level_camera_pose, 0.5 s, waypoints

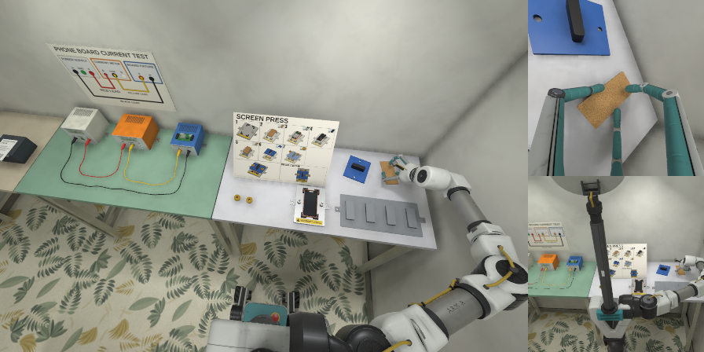R 574 975 592, 1 80 61, 87 -30 38, 51, tips 0 -32 199, 24 14 198, -30 20 199. Base. Camera 998, -1 87 50, 100 1 0
R644744398501580561587470538051t500500500i500500500m500500500 B500500500

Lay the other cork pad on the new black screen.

R644737398501580560587470538036t500503500m505494499
